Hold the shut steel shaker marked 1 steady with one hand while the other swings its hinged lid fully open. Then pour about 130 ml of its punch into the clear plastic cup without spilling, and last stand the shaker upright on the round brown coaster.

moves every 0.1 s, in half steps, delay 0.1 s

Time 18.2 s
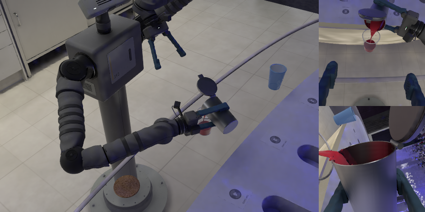C541 R559723490593503537509401486079e419727439 L508696542542577451424500435124e546640626

hold
hold
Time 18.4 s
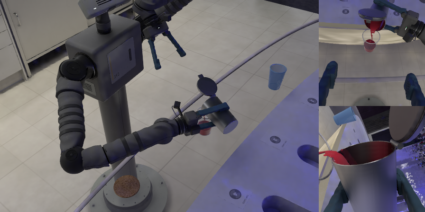C541 R559723490593503537509401486079e419727439 L508696542542577451424500435124e546640626

hold
hold
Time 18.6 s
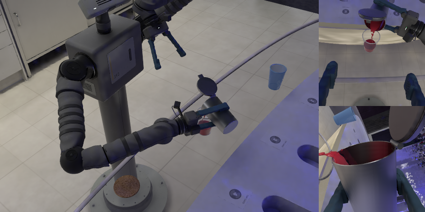C541 R559723490593503537509401486079e419727439 L508696542542577451424500435124e546640626

hold
hold
